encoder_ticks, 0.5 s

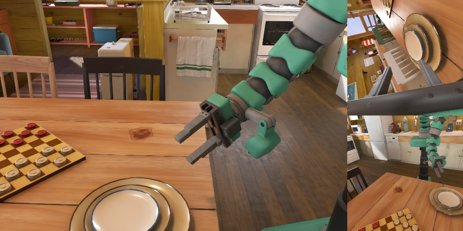R joints 10 20 -28 28 9 -20 -61, 724 143 138, 85 30 -43, -41 -13 -90, 60. Torso joints 411. Camera 855 618 459, -19 -88 -45, -98 20 1
2157,2272,1727,2361,2152,1825,1353,60,411

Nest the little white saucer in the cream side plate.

done
